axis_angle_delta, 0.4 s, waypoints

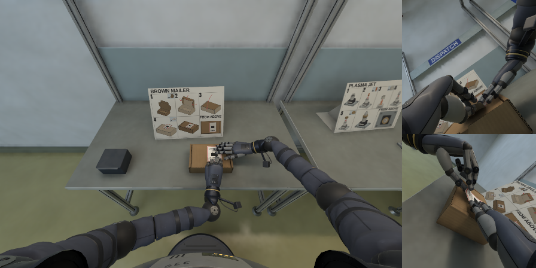R 545 -169 832, 6 28 -96, 16 94 29, 33, tips 55 104 74, 27 147 93, 5 158 97, -17 148 94, -40 122 87. L 482 -81 910, 86 -11 -50, -50 6 -87, 0, tips 16 -38 124, 25 -55 127, 6 -53 127, -10 -42 57, -21 -41 52. Base. Head 0 50. Camera 125 0 1543, 64 0 -77, 0 -100 0

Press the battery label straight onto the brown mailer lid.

right position: -0.2 -0.4 -1.2; rotation: -0.88 0.47 -0.04 2.2; gripper: 1.8; thumb: 0.0 0.0 0.0; index: 0.0 -0.4 0.5; middle: -0.1 -0.8 0.8; ring: 0.0 -0.4 0.4; little: 0.0 0.1 -0.2
left position: 0.1 0.0 0.0; rotation: 0.08 0.39 0.92 0.1; gripper: 0.0; thumb: 0.0 -0.1 0.0; index: 0.0 -0.2 0.1; middle: 0.0 0.0 0.0; ring: 0.0 0.0 -0.1; little: 0.0 0.0 0.0
base: 0.0 0.0 0.0
